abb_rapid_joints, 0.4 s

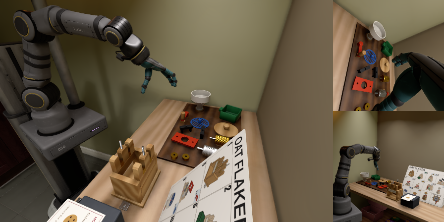R joints -43 12 -25 88 31 50 -64, 500 231 237, 21 -10 -97, 40 92 -1, 81, tips 12 -22 97, 18 101 97, 3 101 99. Torso joints 528. Base. Camera 828 -175 453, -51 69 -51, 81 58 -2
MoveAbsJ [-43.2,12.5,-25.2,87.6,30.6,49.6,-64.5], vmax, fine, tool0;
g_MoveTo 80.6;
Set_thumb [12.4,-22.2,96.9];
Set_index [17.5,100.9,97.4];
Set_middle [3.3,101.4,98.6];
Set_torso [527.9];
Set_base [0.0,0.0,0.0];

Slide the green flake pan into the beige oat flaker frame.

MoveAbsJ [-34.8,23.4,-23.0,81.1,41.6,50.3,-79.9], vmax, fine, tool0;
Set_thumb [12.5,-22.4,96.7];
Set_index [17.5,101.1,97.3];
Set_middle [3.3,100.9,98.8];
